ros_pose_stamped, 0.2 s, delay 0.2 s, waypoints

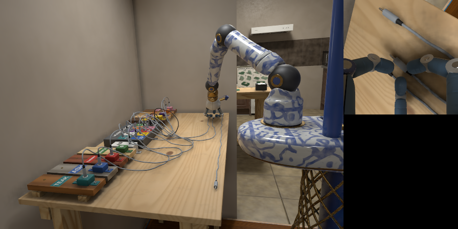R 364 -513 20, 1 -54 -84, 2 84 -54, 21, tips 0 -19 131, 16 9 130, -16 9 130. Base. Camera 248 988 395, 25 -94 -23, -97 -24 -6
pose: {position: {x: 0.3639, y: -0.5125, z: 0.0201}, orientation: {x: 0.009, y: 0.959, z: -0.283, w: 0.009}}
gripper: {position: 0.0210}
thumb: {thumb_x: 0.0000, thumb_y: -0.0193, thumb_z: 0.1308}
index: {index_x: 0.0159, index_y: 0.0090, index_z: 0.1305}
middle: {middle_x: -0.0157, middle_y: 0.0089, middle_z: 0.1303}
base: {forward: 0.0000, left: 0.0000, turn_left: 0.000}

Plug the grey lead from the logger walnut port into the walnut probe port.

pose: {position: {x: 0.3677, y: -0.5116, z: 0.0041}, orientation: {x: 0.008, y: 0.960, z: -0.281, w: 0.007}}
gripper: {position: 0.0153}
thumb: {thumb_x: 0.0000, thumb_y: -0.0188, thumb_z: 0.1322}
index: {index_x: 0.0149, index_y: 0.0086, index_z: 0.1319}
middle: {middle_x: -0.0146, middle_y: 0.0086, middle_z: 0.1317}
